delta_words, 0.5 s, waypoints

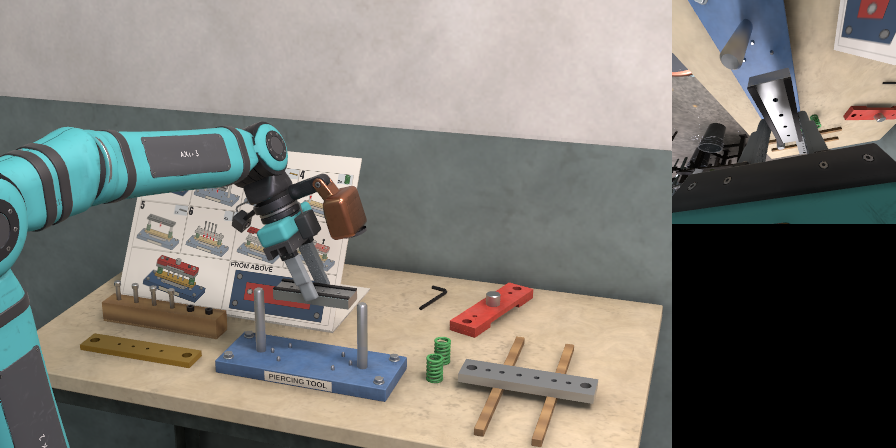R -41 640 1454, 40 90 -15, 35 0 94, 40. Camera 776, 0 35 94, 100 1 0

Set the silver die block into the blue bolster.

R left 9 down 80 near 22 tipaway 0 close 10
